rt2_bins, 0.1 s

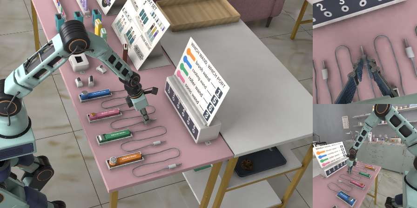R 606 -18 29, 35 -1 -94, -1 -100 1, 14. Base. Camera -46 -1257 1465, 35 63 -69, 91 -39 11

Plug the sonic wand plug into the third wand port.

0 129 128 136 128 128 128 255 128 128 128
